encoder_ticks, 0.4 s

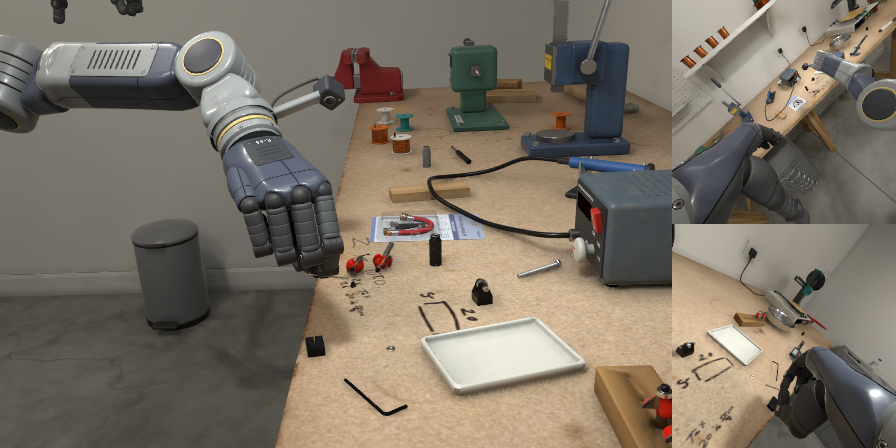R joints 6 52 69 63 89 52 -118, 417 -659 56, -4 -31 -95, -27 -91 31, 0, tips 18 40 106, 20 52 108, 6 44 68, -10 42 60, -21 40 54. L joints -5 62 -28 88 47 -99 -2, 485 -80 281, -3 -9 -100, -51 86 -6, 96, tips 15 12 123, 21 -106 124, 4 -106 125, -13 -107 122, -28 -104 102. Torso joints 681. Camera 106 -1069 298, 59 73 -35, 76 -65 -7
2114,2641,2830,2769,3056,2636,700,0,18,40,106,20,52,108,6,44,68,-10,42,60,-21,40,54,1989,2751,1726,3046,2588,922,2023,96,15,12,123,21,-106,124,4,-106,125,-13,-107,122,-28,-104,102,681

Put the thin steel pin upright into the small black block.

2118,2620,2803,2781,3058,2614,522,0,18,42,105,20,49,106,6,44,68,-10,41,59,-21,41,54,1989,2752,1726,3046,2589,922,2023,96,15,12,123,21,-106,124,4,-106,125,-13,-107,122,-28,-104,102,681
